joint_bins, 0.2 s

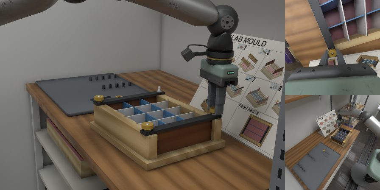R joints 12 64 -13 47 12 70 168, 719 -202 107, 0 0 -100, 17 99 0, 25. Torso joints 584. Base. Camera 128 -878 400, 46 84 -29, 88 -48 2

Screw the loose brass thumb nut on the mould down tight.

128 128 128 128 128 128 128 93 128 128 128 128
